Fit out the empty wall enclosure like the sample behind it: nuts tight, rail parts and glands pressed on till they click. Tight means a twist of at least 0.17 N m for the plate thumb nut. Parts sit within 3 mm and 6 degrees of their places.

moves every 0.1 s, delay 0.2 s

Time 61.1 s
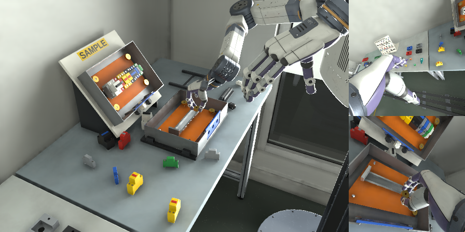C536 R520684514501600500426500567016t515531624i524561625m505562625r490543556l478542551e565617573 L547580383500600500600500503096t515512623i521394624m504394625r487393622l472396602e637552336

R486509447500513500500e479517439
R490520461500511500500e489517450
R494527475500510500500e497517464
R498520490
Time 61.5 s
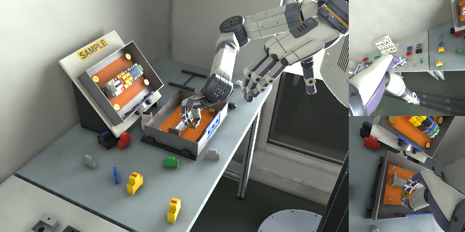C536 R514687494501600500438501579016t515531624i524561625m505562625r490543556l478542551e557623554 L547580383500600500600500503096t515512623i521394624m504394625r487393622l472396602e637552336

R500507497
R500500501500500501500t501513497i499493498m501494498l500500499
Rt501510497i499494498m501495498
R500500500
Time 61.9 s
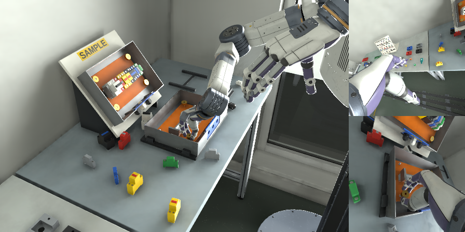C536 R513694490501600500444500583016t515531624i524561625m505562625r490543556l478542551e556628544 L547580383500600500600500503096t515512623i521394624m504394625r487393622l472396602e637552335

R500502499
R501503500499499500500
R501504500
R500505501
